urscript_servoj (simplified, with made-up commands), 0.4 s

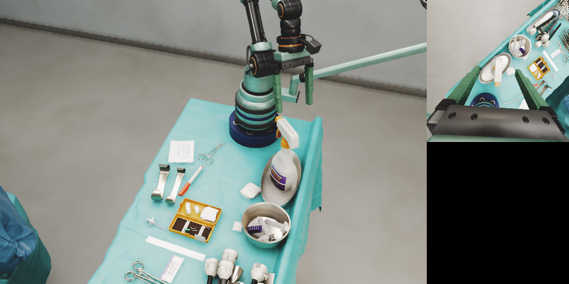R joints -35 -52 138 71 171, 199 137 303, 32 22 -92, 68 -74 6, 80. Camera 1069 211 984, -68 -23 -69, -31 95 -1
servoj([-0.6039, -0.9112, 2.4119, 1.2406, 2.9909])
rq_move(1)

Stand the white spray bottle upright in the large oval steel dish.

servoj([-0.6034, -0.9697, 2.4049, 1.2420, 2.9930])
